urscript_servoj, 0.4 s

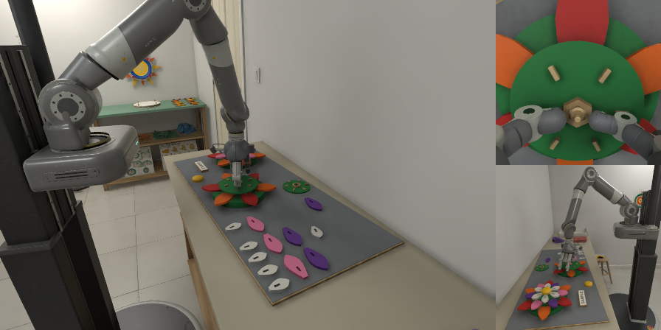R joints -10 47 20 113 -43 30 -27, 489 227 67, 0 0 -100, 23 97 0, 23, tips 0 -25 159, 30 103 172, 0 21 160, -30 103 172. Torso joints 860. Base. Camera 362 -762 563, 15 91 -39, 98 -18 -3
servoj([-0.1812, 0.8181, 0.3559, 1.9789, -0.7555, 0.5189, -0.4683])
rq_move(216)
set_thumb([0.000, -0.025, 0.159])
set_index([0.030, 0.103, 0.172])
set_middle([0.000, 0.021, 0.160])
set_ring([-0.030, 0.103, 0.172])
set_torso([0.860])
set_base([0.000, 0.000, 0.0000])

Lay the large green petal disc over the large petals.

servoj([-0.1731, 0.8381, 0.3649, 1.9755, -0.7956, 0.5104, -0.4322])
rq_move(241)
set_thumb([0.000, -0.022, 0.157])
set_middle([0.000, 0.017, 0.158])
set_ring([-0.030, 0.104, 0.172])
set_base([0.000, 0.000, 0.0003])
